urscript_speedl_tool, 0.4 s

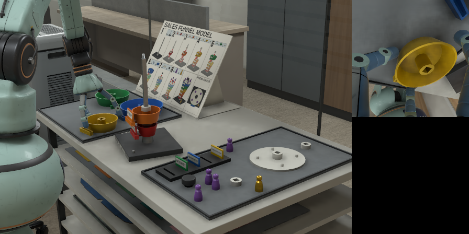R -277 579 1577, 21 96 -20, 68 -29 -68, 104, tips 0 -28 146, 66 39 147, -66 38 146. Base. Camera 1389, -1 34 94, 100 3 0

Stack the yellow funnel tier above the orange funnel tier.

speedl(in_tool([0.000, 0.000, 0.000, 0.00, 0.00, 0.00]), a=5)
rq_move(94)
set_thumb([0.000, 0.000, 0.000])
set_index([-0.011, -0.006, 0.001])
set_middle([0.014, -0.009, 0.001])
set_base([0.000, 0.000, 0.000])
